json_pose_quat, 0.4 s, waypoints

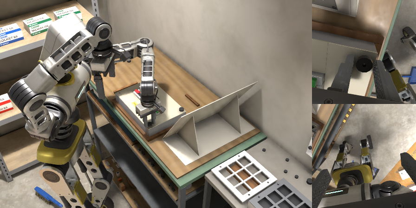R 298 -167 533, 0 0 -100, 0 -100 0, 110. L 368 115 96, 1 0 -100, -72 -69 -1, 31. Base. Camera 664 -1083 1281, -16 74 -66, 98 19 -3
{"right": {"position": [0.298, -0.167, 0.533], "rotation": [0.000, -1.000, 0.000, 0.000], "gripper": 0.110}, "left": {"position": [0.368, 0.115, 0.096], "rotation": [0.002, -0.920, 0.392, -0.003], "gripper": 0.031}, "base": [0.000, 0.000, 0.000]}

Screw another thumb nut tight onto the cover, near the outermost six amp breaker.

{"left": {"position": [0.368, 0.115, 0.095], "rotation": [0.000, -0.997, -0.077, -0.003]}}
